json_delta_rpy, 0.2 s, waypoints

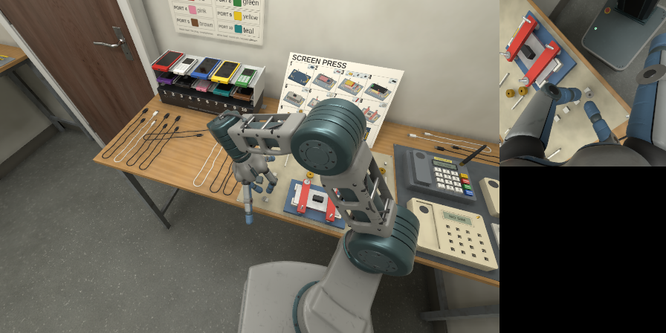R 389 179 68, -9 -44 -90, 17 88 -45, 13, tips 0 -16 157, 124 0 138, 0 16 158, -124 0 138. Base. Camera 13 175 690, 59 8 -80, 14 -99 0

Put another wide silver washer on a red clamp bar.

{"arm": {"position": {"x": -1.1, "y": 1.5, "z": -7.0}, "rotation": {"roll": 0.1, "pitch": -0.1, "yaw": 0.3}, "index": {"index_x": -0.1, "index_y": 0.0, "index_z": 0.3}, "middle": {"middle_x": 0.0, "middle_y": 0.1, "middle_z": 0.0}, "ring": {"ring_x": 0.3, "ring_y": 0.0, "ring_z": 0.2}}}
